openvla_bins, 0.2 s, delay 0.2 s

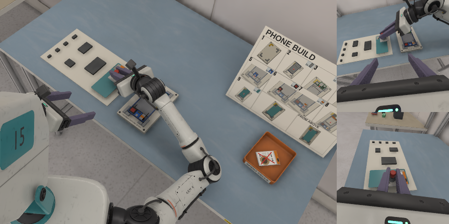R -194 -148 1208, -57 -31 76, 77 -53 36, 18. L -285 -21 1039, 43 -14 89, 76 59 -27, 100. Base. Camera 1061, 8 -50 -86

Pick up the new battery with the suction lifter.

154 151 118 128 127 128 0 128 128 128 128 128 128 200 128 128 128
